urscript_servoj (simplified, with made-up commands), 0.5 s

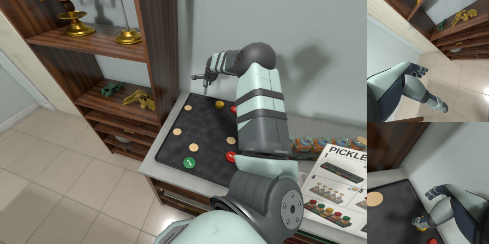R joints 132 36 -8 69 20 -15 -8, 568 -573 155, 0 0 -100, 72 -69 0, 60, tips 13 3 104, 20 76 105, 5 75 105, -8 34 55. L joints 170 54 56 138 73 -18 -11, 380 229 320, 0 0 -100, -100 0 0, 81, tips 13 10 103, 18 -89 104, 3 -89 105, -11 -90 102. Torso joints 709. Base. Head -39 49. Camera 118 -48 639, 51 -41 -75, -63 -78 0
right: servoj([2.3040, 0.6342, -0.1382, 1.2084, 0.3537, -0.2661, -0.1353])
right: rq_move(67)
right: set_thumb([0.013, 0.003, 0.104])
right: set_index([0.020, 0.076, 0.105])
right: set_middle([0.005, 0.075, 0.105])
right: set_ring([-0.008, 0.034, 0.055])
left: servoj([2.9723, 0.9390, 0.9690, 2.4040, 1.2804, -0.3066, -0.1928])
left: rq_move(0)
left: set_thumb([0.013, 0.010, 0.103])
left: set_index([0.018, -0.089, 0.104])
left: set_middle([0.003, -0.089, 0.105])
left: set_ring([-0.011, -0.090, 0.102])
set_torso([0.709])
set_base([0.000, 0.000, 0.0000])
set_head([-0.6753, 0.8488])

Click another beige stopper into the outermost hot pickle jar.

right: rq_move(65)
right: set_index([0.020, 0.075, 0.105])
left: servoj([2.9715, 0.9386, 0.9686, 2.4034, 1.2803, -0.3056, -0.1932])
set_base([0.020, 0.012, 0.0241])
